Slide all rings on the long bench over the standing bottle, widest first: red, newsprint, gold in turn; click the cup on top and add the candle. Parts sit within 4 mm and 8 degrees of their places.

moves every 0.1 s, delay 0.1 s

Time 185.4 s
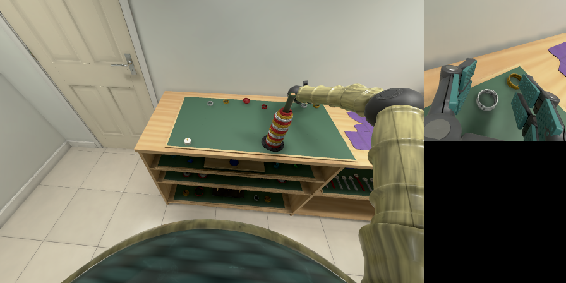C548 R653654481568548556564500423063e623572341

hold
hold
hold
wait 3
R504505502
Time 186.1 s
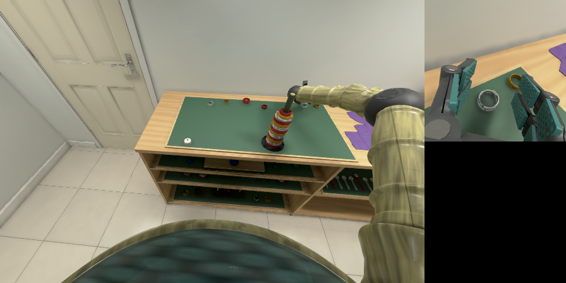C548 R653654481567547557564500423063e623572341

R508511505
R509517506
R508519506
R505517504
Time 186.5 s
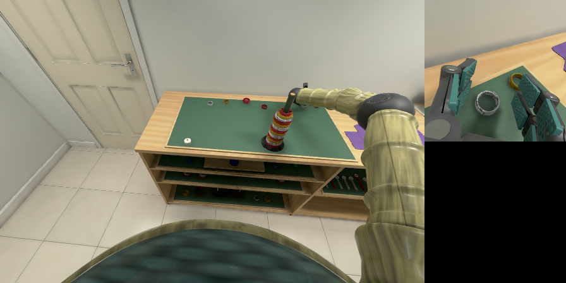C548 R656660483567548556564500423063e621576343

R502513502
R500507500
hold
hold
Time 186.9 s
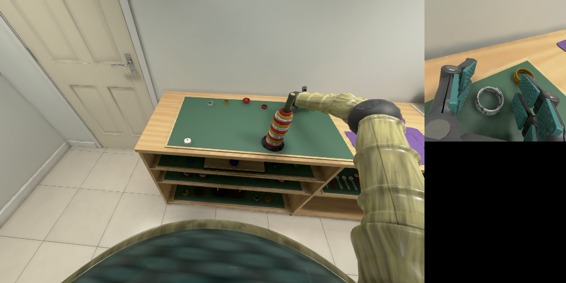C548 R658665484567547557564500423063e618582344

R499499500500500500475
hold
hold
hold
hold
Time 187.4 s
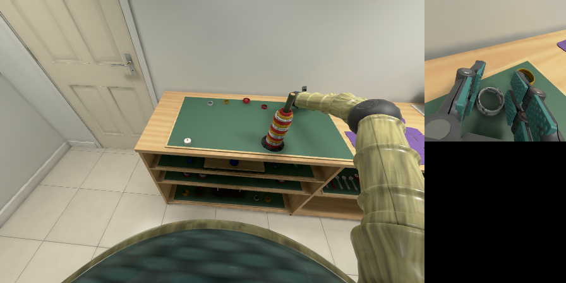C548 R658665484567547557564500423040e618582344

hold
R499498499
R499491499
R500483500
R500473500
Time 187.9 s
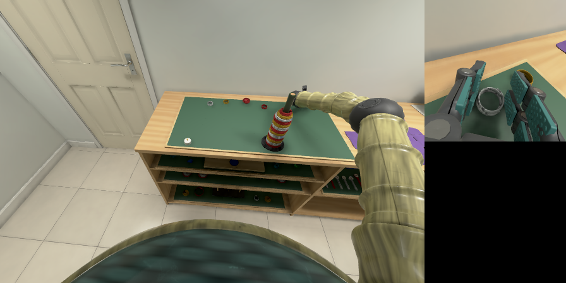C548 R657662484567547557564500423039e619581344

R499468499
R500471500
R499481500
R499492500
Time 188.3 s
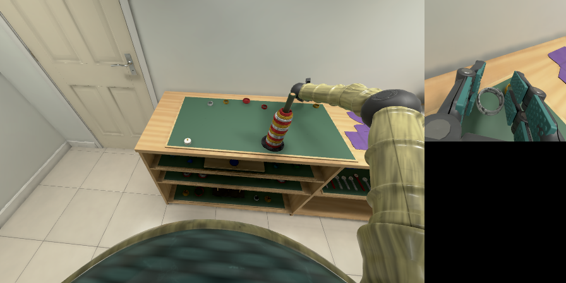C548 R658651484567547557564500423039e622573342

R500498500
hold
hold
hold
R498490499
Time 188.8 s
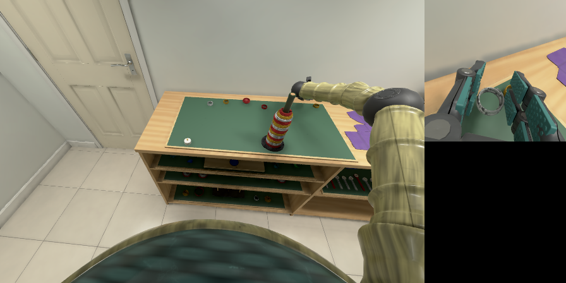C548 R658650484567548557564500423039e622572342

R497480497
R493466492501497500500
R488457486500495499500
R481454479500492499500
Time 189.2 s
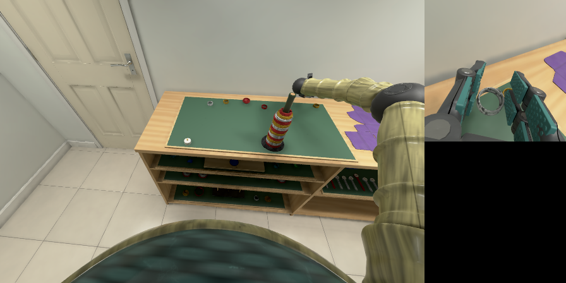C548 R656642482567547558566500424039e625566339

R475457473500490500500
R472461468500488500500
R471463467500487500500
R471464466500487500500
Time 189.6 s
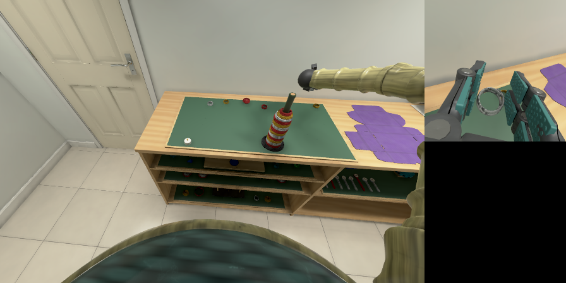C548 R645622470556546568577500436039e642545322

R470464466499488500500
R469464467499488500500
R469464467500487500500
R469464466500487500500
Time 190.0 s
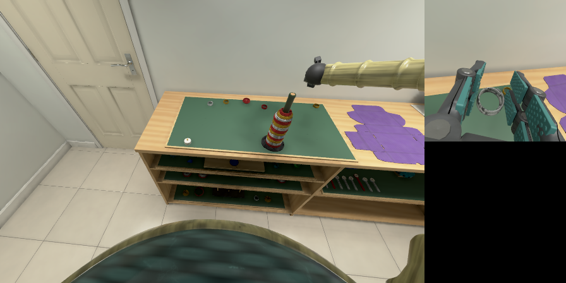C548 R632607455543547577587500451039e652535306

R470464466500487500500
R470464467499487500500
R469465466499487500500
R467468464500486500500
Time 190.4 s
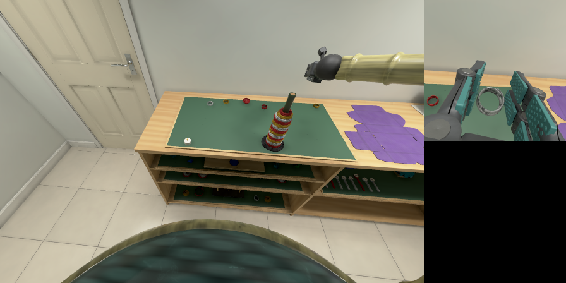C548 R619592441528547584595500469039e660529290

R466474462500486500500
R465482460500485500500
R462489459499484500500
R461497457499484500500
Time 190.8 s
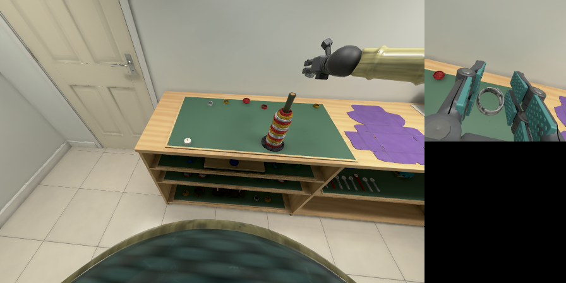C548 R607582427512546588599500486039e665528279

R462502457500484500500
R463506459500484500500
R467506463500485500500
R473506471499488500500
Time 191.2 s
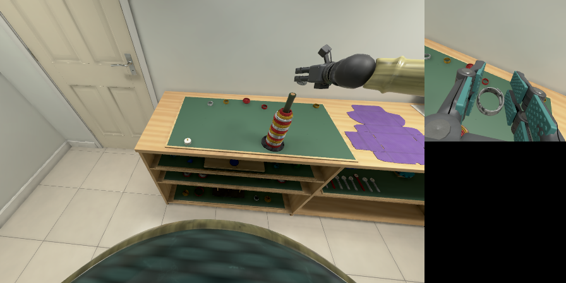C548 R591582409492546588600500509039e671531267

R480506480499492500500
R489507489500495500500
R496506496
R499504500
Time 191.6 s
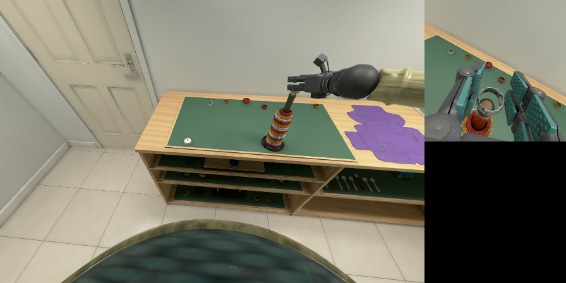C548 R583585399481547586598500522039e673534263

hold
hold
hold
hold
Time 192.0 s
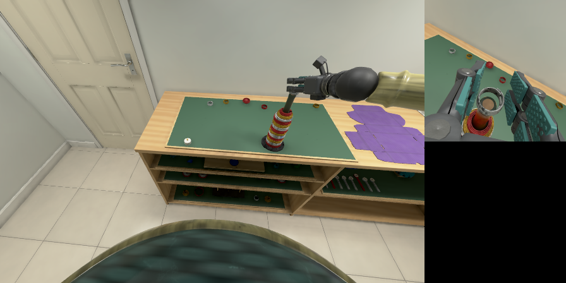C548 R582586399480547586597500522039e673535263

hold
hold
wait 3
R500503500
R500506500
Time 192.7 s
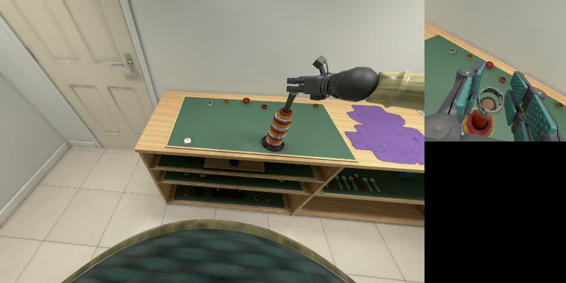C548 R582586399480547586597500522039e673535263

R499508500
R499508500
R499512500
R499518499
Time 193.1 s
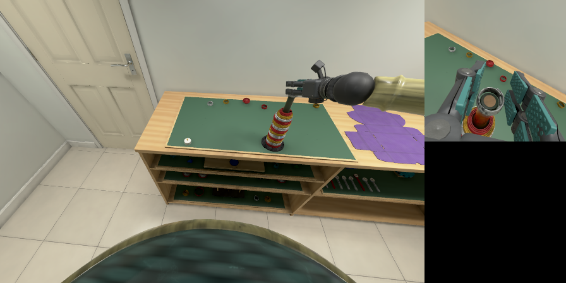C548 R582591399480547586597500522039e674537264

R500524499
R500526500
R499527500
R499526500
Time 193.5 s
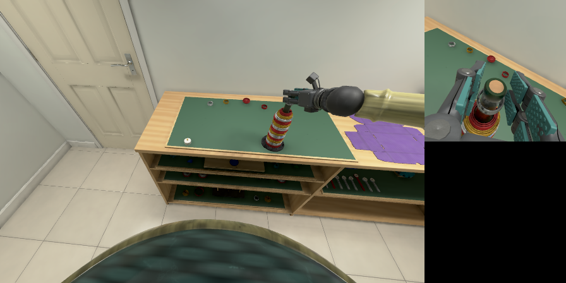C548 R582600399480547586598500522039e675541266

R499523500
R500517500500500500524
R500509499
hold
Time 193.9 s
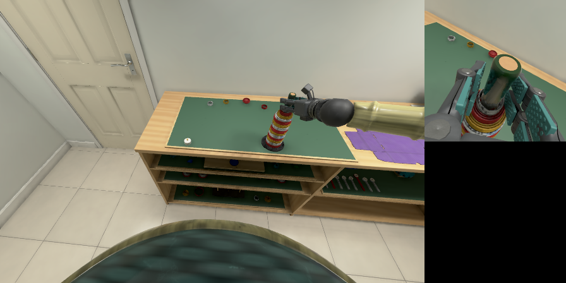C548 R582609399481547586598500522039e675546268

hold
hold
hold
hold
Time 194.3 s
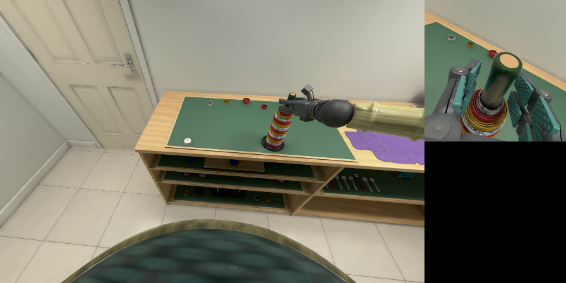C548 R582609399480547586597500522061e675547268

R499500500
hold
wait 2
R501499492
R504499482
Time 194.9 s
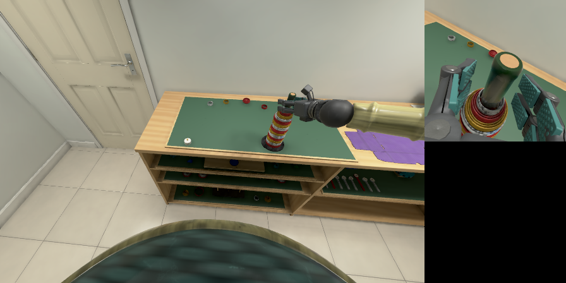C548 R582609399480547586597500522063e675547268

R508498467
R509496457
R509489458
R508480465
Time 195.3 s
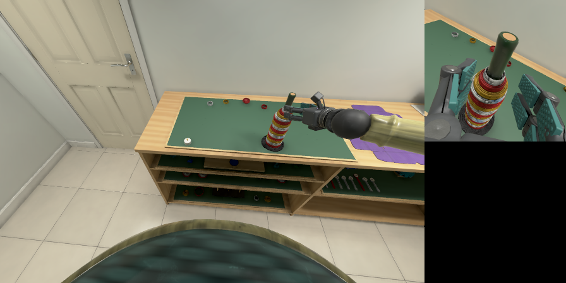C548 R586607382480546586598500522063e682556250

R504466478
R501454490
R498446498
R497445502
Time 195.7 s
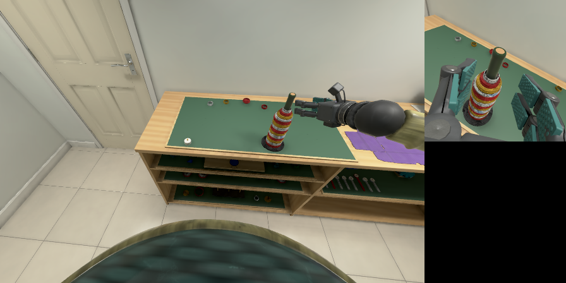C548 R588592376480547586597500522063e683560241

R493451510500501500500
R488459521500503500500
R480473534500504500500
R474485543500504500500
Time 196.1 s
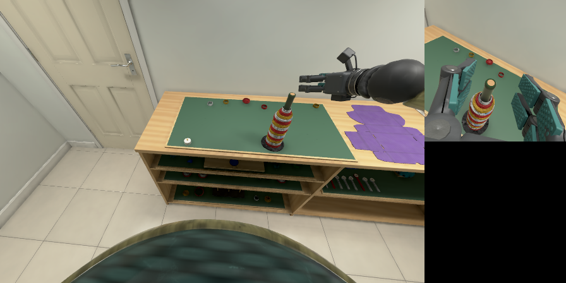C548 R583571385483547587598500519063e677539250

R471495547500504500500
R471499548500504500500
R471500548501505500500
R472500548501505500500
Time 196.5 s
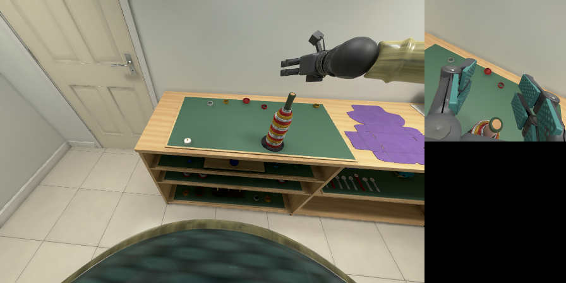C548 R573570402488548587599500513063e667524268

R472500548501505500500
R472500548500505500500
R472501548500504500500
R472500547501504500500
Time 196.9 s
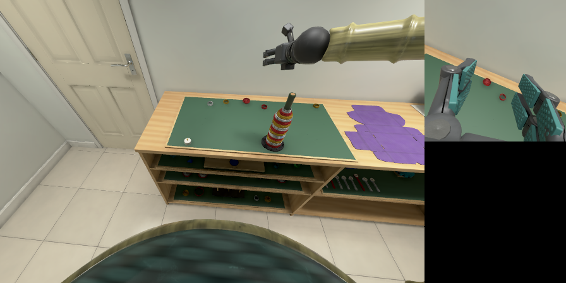C548 R559570426495548588600500505063e647512295

R473500547501505500500
R473500548501505500500
R472500548501505500500
R473500548500505500500
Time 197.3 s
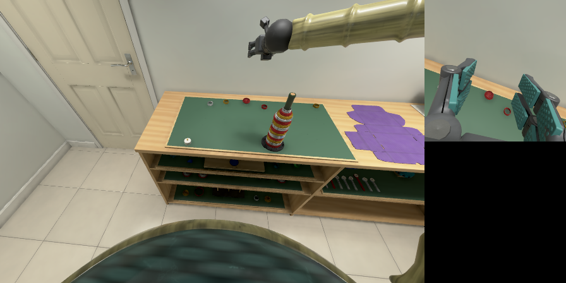C548 R549570444501547588600500499063e633510310

R473500548500505500500
R473500548501505500500
R473501548501505500500
R474501548501504500500
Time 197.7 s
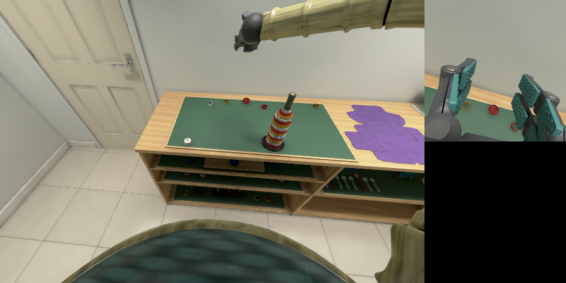C548 R537570465507547588600500492063e613511326

R475505547501504500500
R476512544501505500500
R480526536501504500500
R486539527501503500500
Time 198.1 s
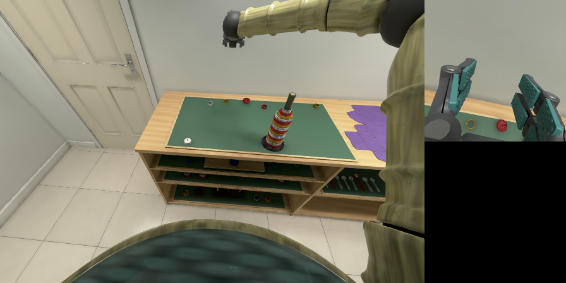C548 R526574484513548587599500485063e592517340

R494548516
R499553507
R502556502
R502557500
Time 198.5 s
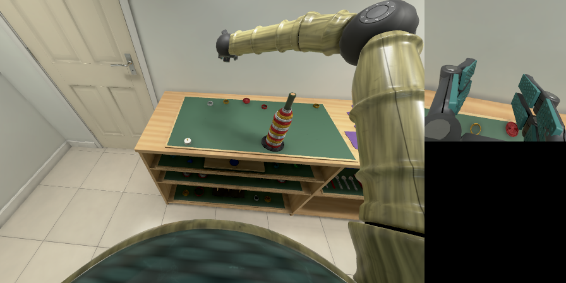C548 R523595490514547587599500483063e584530348

R501556500
R500555500
R500555500
R501555500
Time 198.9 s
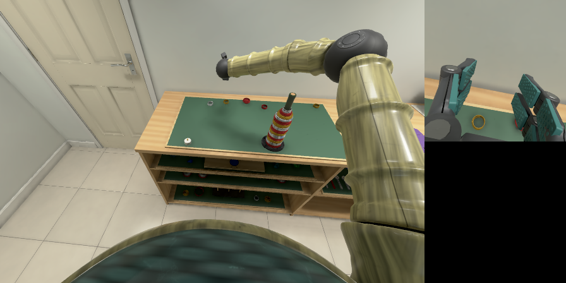C548 R523622490515547587599500483063e583546354

R500555499
R499554499
R499548499
R500540500
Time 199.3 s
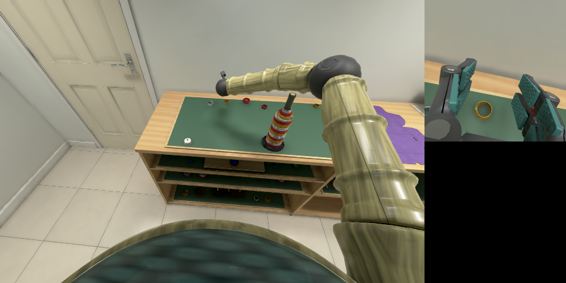C548 R523642490514547587599500483063e581557356

R500529500
R500519500
R500508499
hold
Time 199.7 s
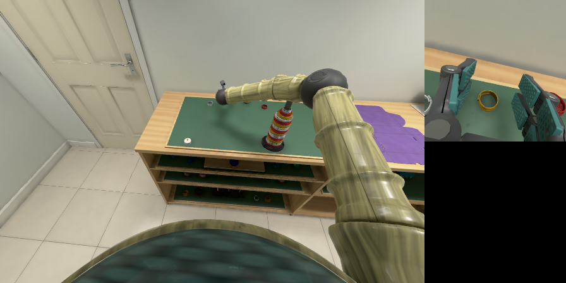C548 R523654490514547587599500483063e579566358

hold
R500500500
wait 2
R501505504
R502511509
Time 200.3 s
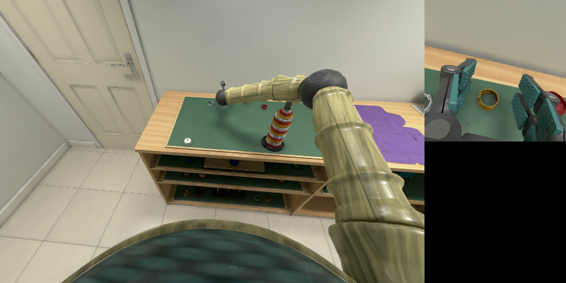C548 R523654490514547587599500484063e580567358

R503518512
R502519512
R502518507
R501513503
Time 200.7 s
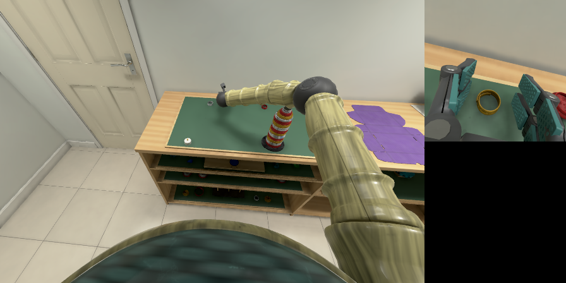C548 R524661495514547587599500484063e576574359

R500508500
hold
hold
R500499500500500500475
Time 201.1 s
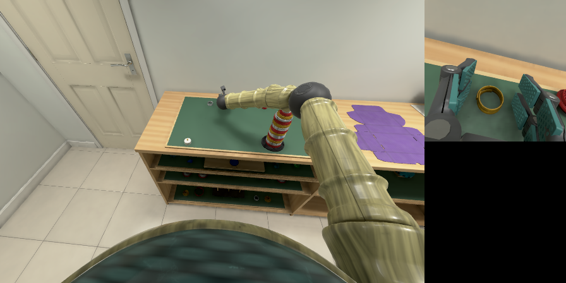C548 R524665495514547587599500484063e575577359

hold
hold
hold
hold
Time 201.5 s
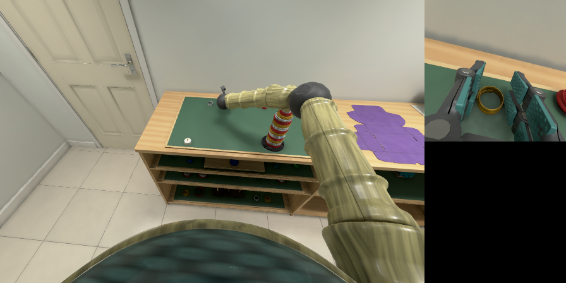C548 R525665495514547587599500484040e575577359

hold
R500498500
R500492500
R500483500
R499473499
R499469499
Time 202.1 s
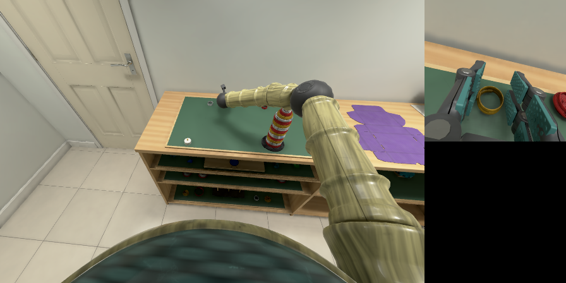C548 R525661496514547587599500484040e576575359

R500473500
R500482500
R500491501
R500497500
